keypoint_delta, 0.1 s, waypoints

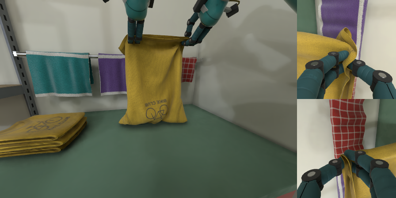R 146 -117 427, -20 46 86, 12 89 -45, 0, tips 0 -5 145, 12 4 147, -12 6 147. L -51 -113 383, -20 47 86, -11 -88 46, 0, tips 0 7 146, 12 -4 148, -12 -3 147. Base. Head -10 15. Camera 1088, 0 26 97, 100 0 0

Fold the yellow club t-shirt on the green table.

R500517495502499501501499502t500523487i500481490m500481490 L501516495500501501500501501t500475486i500521489m500519490 B500500500 E499496
